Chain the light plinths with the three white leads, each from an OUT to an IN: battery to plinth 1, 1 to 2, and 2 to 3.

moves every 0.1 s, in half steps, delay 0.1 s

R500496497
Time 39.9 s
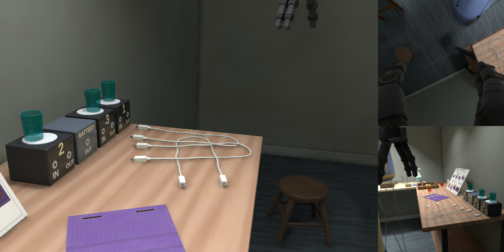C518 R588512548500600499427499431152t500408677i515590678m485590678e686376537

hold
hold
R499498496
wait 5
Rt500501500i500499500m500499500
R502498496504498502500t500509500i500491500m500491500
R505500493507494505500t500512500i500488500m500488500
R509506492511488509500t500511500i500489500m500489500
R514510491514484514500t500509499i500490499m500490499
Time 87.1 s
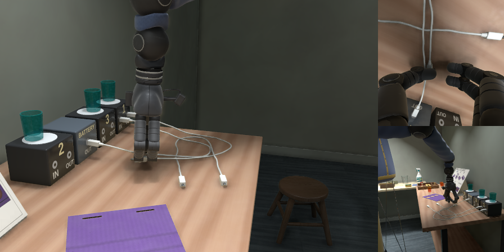C518 R476587447493600499515500401019t500480657i515520659m485521659e554460516

R500510518t500505498i500494498m500494498e505506506
R497502521t500493504i500504503m500503503e506502508
R498508517e505508506
R499510511
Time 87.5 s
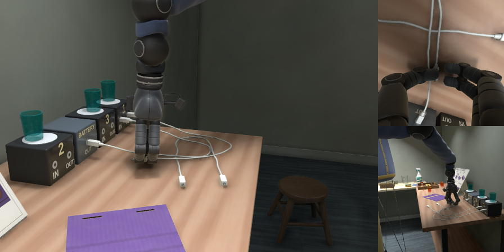C518 R476590451493600499515500401009t500485656i515515658m485516658e556461518

R501512504
R501514502t500495504
R502514499t500501504i500495500m500495500
Rt500500505
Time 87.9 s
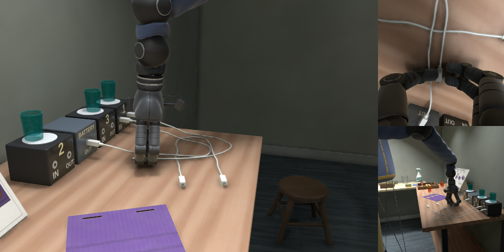C518 R476591453493600499515500401013t500484654i515519660m485519660e556461518

hold
Rt500498505i500495500m500495500
Ri500495500m500500501
Rt500498505
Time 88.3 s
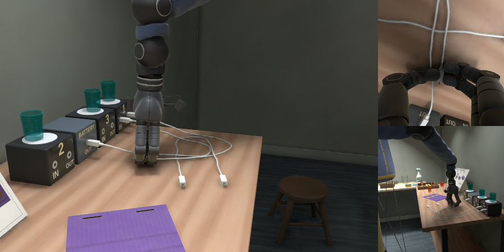C518 R475591453493600499515501401005t500487653i515514660m485514660e556461518

Ri500495500
Rt500499505i500500501m500500499
Rt500494505i500499500
R502512496t500502501i500493496m500492496
Rt500509497i500487492m500486493
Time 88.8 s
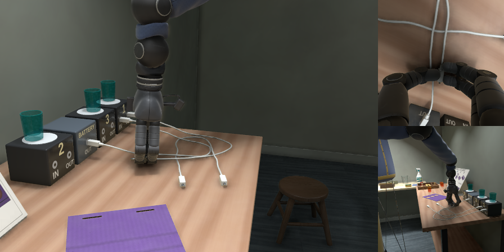C518 R475591453493600499515501401003t500487654i515511661m485515660e556461518

Rt500515493i500482488m500482490
Rt500513495i500483489
Rt500510498i500486492m500487494
Rt500509498
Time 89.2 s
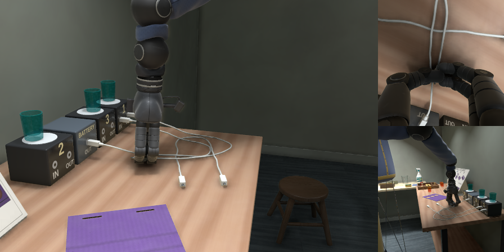C518 R475592453493600499515500401000t500495650i515504656m485505655e556462518

Ri500487493m500489495
R502508499499502498500t500510496i500485492m500488494
hold
hold
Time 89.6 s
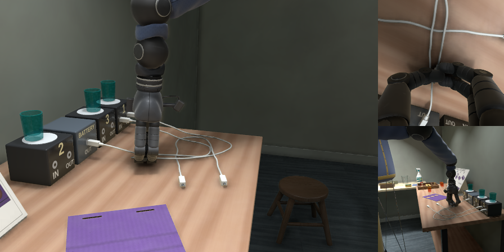C518 R475591453493600499514500401000t500496651i515504658m485504657e556462518

R503504495t500511496m500487494
R504502489m500487493
R504500476t500511495i500485491
R505500465t500512494m500487492
R505500459i500484491
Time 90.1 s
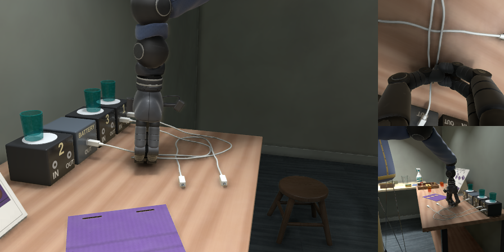C518 R476591451493600499514500401000t500496652i515503658m485503658e555462518

R505500459i500484490
R504500473m500487492
Rt500513493
hold
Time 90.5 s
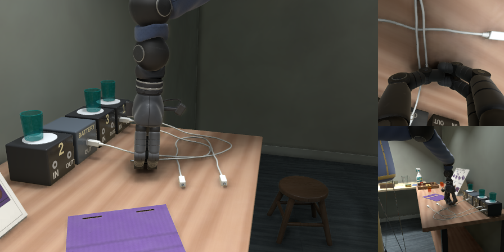C518 R477591444493600499514500401000t500495653i515503659m485503658e553463515

Rm500486491
R500498497i500484489
Rt500504500i500496496m500495497
Rt500501501i500498497m500498498
Rt500499502i500499498m500499499
Rt500498501i500500498m500500498
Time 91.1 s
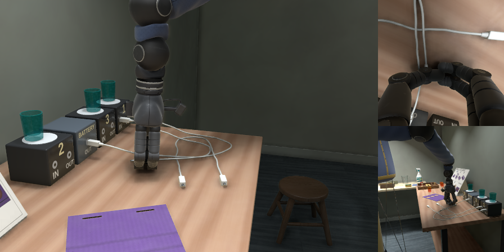C518 R477591444493600499514500401000t500495654i515504659m485504659e553463515

Rt500497502i500501499m500501499
Rt500495503i500503500m500503500
Rm500502501
R500492497i500498500m500500501
R500484500t500501500i500494498m500497499
R500474500t500498500i500499499m500501499
